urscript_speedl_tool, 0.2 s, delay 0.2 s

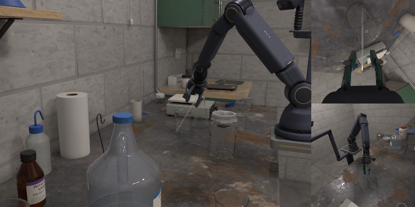R 170 303 1367, -8 78 62, -84 -39 38, 38. Camera 453, 0 22 97, 100 0 0

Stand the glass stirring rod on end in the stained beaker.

speedl(in_tool([-0.045, 0.035, -0.173, 0.00, 0.00, 0.00]), a=5)
rq_move(154)
